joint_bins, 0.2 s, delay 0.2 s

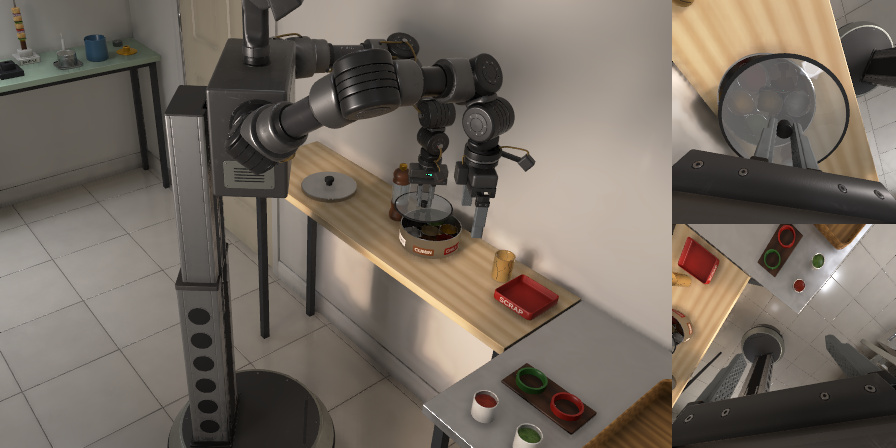R joints -39 141 42 95 -76 36 135, 517 -396 477, 0 0 -100, 0 -100 0, 110. L joints 90 24 -116 94 -64 -1 68, 523 203 147, -1 0 -100, -100 2 1, 20. Torso joints 927. Base. Camera 218 -1538 1185, 2 84 -54, 100 0 4

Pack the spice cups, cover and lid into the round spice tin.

128 128 128 128 128 128 128 255 123 127 127 122 131 126 124 22 128 128 128 128
